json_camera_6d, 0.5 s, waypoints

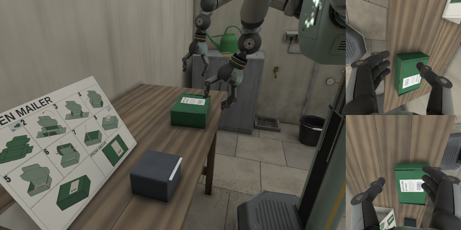R 111 -231 1103, -13 88 45, 96 22 -16, 83, tips 0 -51 145, 23 49 147, 0 50 147, -23 50 147. L 165 -61 830, -40 78 48, -89 -46 2, 59, tips 0 39 145, 23 -38 146, 0 -38 146, -23 -38 147. Base. Camera 460, -1 -90 -43
{"right": {"position": [0.111, -0.231, 1.103], "rotation": [0.237, -0.414, 0.879, 0.963, 0.217, -0.158], "gripper": 0.083, "thumb": [0.000, -0.051, 0.145], "index": [0.023, 0.049, 0.147], "middle": [0.000, 0.050, 0.147], "ring": [-0.023, 0.050, 0.147]}, "left": {"position": [0.165, -0.061, 0.830], "rotation": [-0.235, 0.421, -0.876, -0.887, -0.462, 0.016], "gripper": 0.059, "thumb": [0.000, 0.039, 0.145], "index": [0.023, -0.038, 0.146], "middle": [0.000, -0.038, 0.146], "ring": [-0.023, -0.038, 0.147]}, "base": [0.000, 0.000, 0.000]}

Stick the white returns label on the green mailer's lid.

{"right": {"position": [0.111, -0.231, 1.102], "rotation": [0.237, -0.413, 0.879, 0.963, 0.218, -0.158], "gripper": 0.083, "thumb": [0.000, -0.051, 0.145], "index": [0.023, 0.050, 0.147], "middle": [0.000, 0.050, 0.147], "ring": [-0.023, 0.049, 0.147]}, "left": {"position": [0.167, -0.060, 0.829], "rotation": [-0.234, 0.420, -0.877, -0.886, -0.463, 0.015], "gripper": 0.060, "thumb": [0.000, 0.040, 0.145], "index": [0.023, -0.038, 0.147], "middle": [0.000, -0.038, 0.147], "ring": [-0.023, -0.038, 0.147]}, "base": [0.000, 0.000, 0.000]}
